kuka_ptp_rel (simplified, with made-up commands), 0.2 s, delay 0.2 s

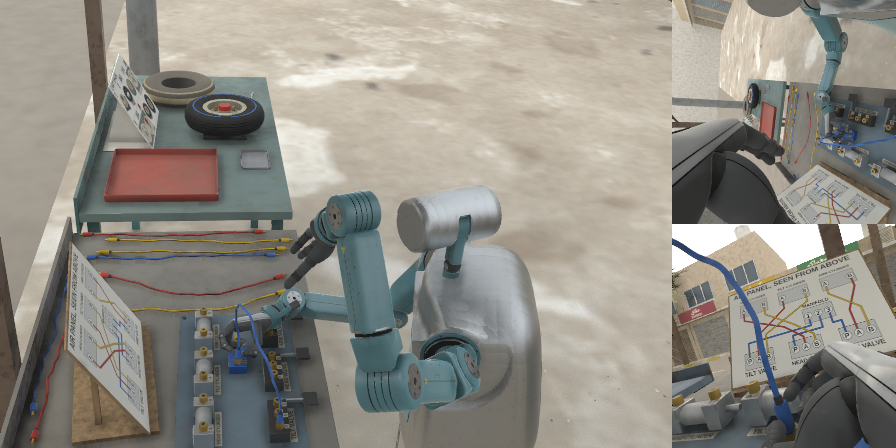R joints 29 18 -20 90 81 -41 6, 569 -54 897, 2 91 -41, 96 10 26, 14, tips 18 27 107, 18 67 108, 6 43 72. L joints 149 54 -70 83 125 -102 -49, 387 277 1392, 58 5 -81, 0 100 6, 96, tips 15 12 123, 21 -106 124, 4 -106 125. Torso joints 263. Base. Camera 224 1452 2153, 7 -87 -49, -99 -12 7

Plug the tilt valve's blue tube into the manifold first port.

R: PTP_REL {A1 -0.59, A2 4.28, A3 1.78, A4 3.48, A5 -1.55, A6 -1.26, A7 4.62}
R: GRIP(13.3)
L: PTP_REL {A1 -0.01, A2 0.08, A3 0.01, A4 0.03, A5 0.02, A6 -0.02, A7 -0.03}
